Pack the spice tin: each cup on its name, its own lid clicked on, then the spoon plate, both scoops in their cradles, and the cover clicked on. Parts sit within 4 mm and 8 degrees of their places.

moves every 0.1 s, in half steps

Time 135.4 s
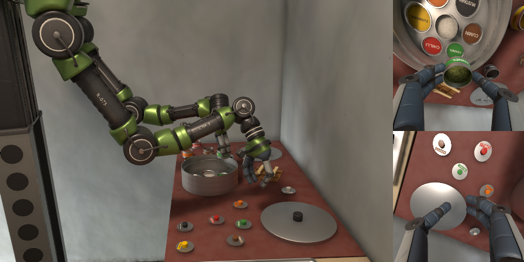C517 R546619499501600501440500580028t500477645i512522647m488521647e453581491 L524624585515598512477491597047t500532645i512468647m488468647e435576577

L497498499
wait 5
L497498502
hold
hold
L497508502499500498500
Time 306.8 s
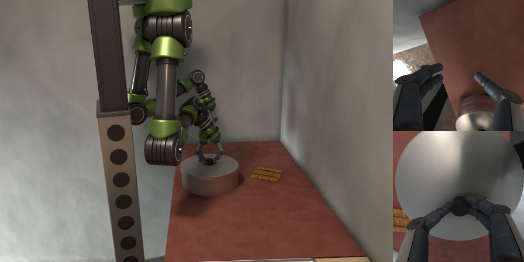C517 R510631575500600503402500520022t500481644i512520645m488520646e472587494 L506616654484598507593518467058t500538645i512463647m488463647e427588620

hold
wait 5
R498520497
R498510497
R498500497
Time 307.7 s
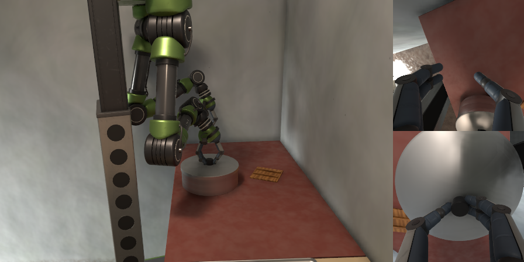C517 R510631575500600503402499520022t500481644i512520645m488520646e472587494 L506616654484598507593518467058t500538645i512463647m488463647e427589620

R496492497
R496490497
hold
hold
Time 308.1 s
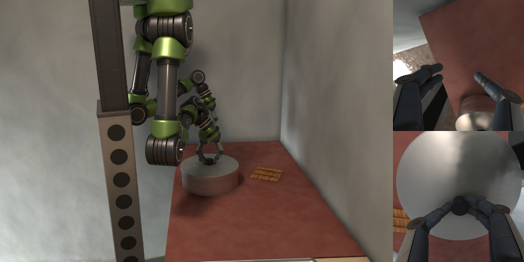C517 R510631575499600502402499520023t500481645i512520646m488520647e472587494 L506616655484598507593518467058t500538645i512463647m488463647e427589620

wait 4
R499498498t500509497i500494498m500493498
R497500499t500499500i500499500m500499500
Rt500498500i500501500m500501500
Rt500497500i500503500m500503500
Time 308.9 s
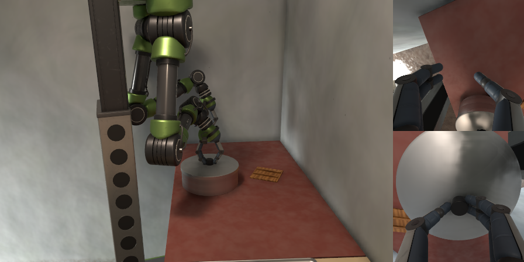C517 R510631575500600502402499520027t500478645i512521647m488522647e472587494 L506616654484598507593518467058t500538645i512463647m488463647e427589620

R499500498t500497500i500504500m500504500
Rt500495500i500506500m500506500
Rt500495500m500504500
hold
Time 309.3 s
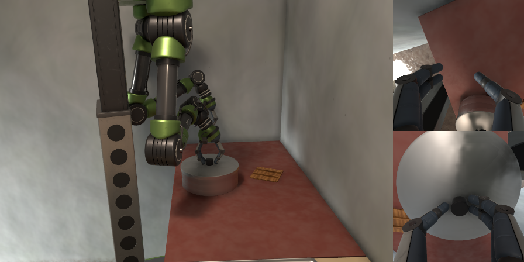C517 R510631574500600502402499520037t500473645i512526647m488527647e472587494 L506616654484598507593518467058t500538645i512463647m488463647e427589620

R499496498t500494500i500505500m500505500
R499486498t500487500i500513500m500513500
R499464498t500480500i500520500m500520500
R498434501
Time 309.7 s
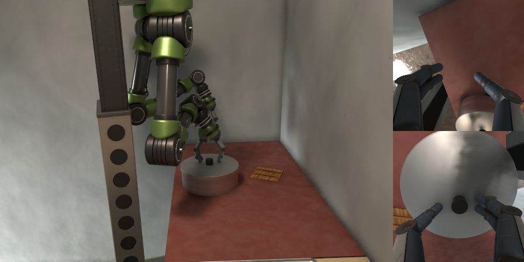C517 R510628574500600502402499520067t500457646i512541647m488541647e472587494 L506616654484598507593518467058t500538645i512463647m488463647e427589620

R498408501
R498392501
R498396501
R498416501
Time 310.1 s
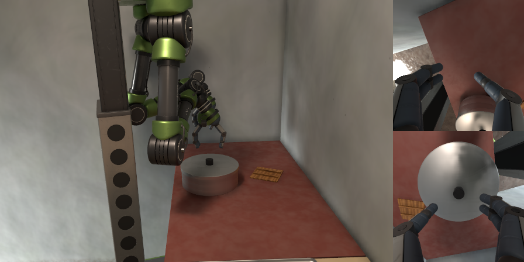C517 R510611575500600503402499519079t500452645i512547647m488547647e473589499 L506616654484598507593518467058t500538645i512463647m488463647e427589620

R497444499
R499470498
hold
hold
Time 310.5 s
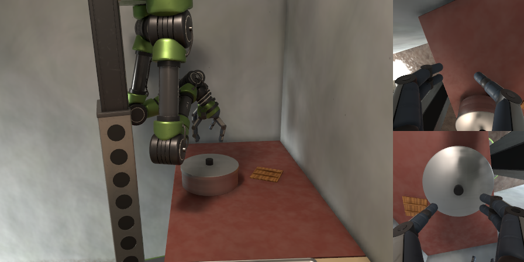C517 R510606574500600502402499519079t500451645i512547647m488547647e474590502 L506616654484598507593518467058t500538645i512463647m488463647e427589620

hold
hold
hold
hold
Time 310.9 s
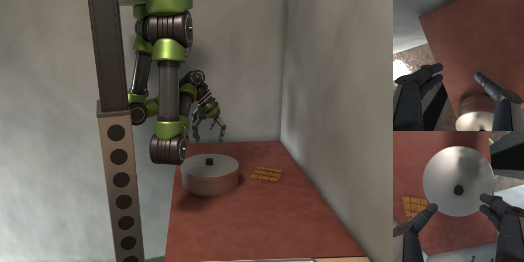C517 R510606574500600502402499520079t500451645i512547647m488547647e474590502 L506616654484598507593518467058t500538645i512463647m488463647e427589620

hold
hold
hold
hold
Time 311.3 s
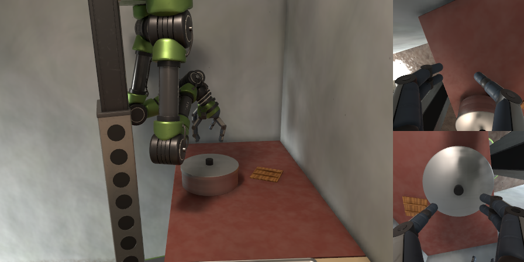C517 R510606574500600502402499520079t500451645i512547647m488547647e474590502 L506616654484598507593518467058t500538645i512463647m488463647e427589620

done
